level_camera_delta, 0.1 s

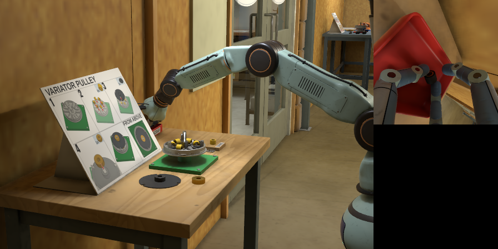R -160 458 1893, -46 71 54, 11 -55 82, 25, tips 0 -20 146, 18 10 146, -18 11 147. Base. Camera 486, 0 23 97, 100 0 0

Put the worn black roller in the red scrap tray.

R500496500500500500502t500497501i501501500m501500500
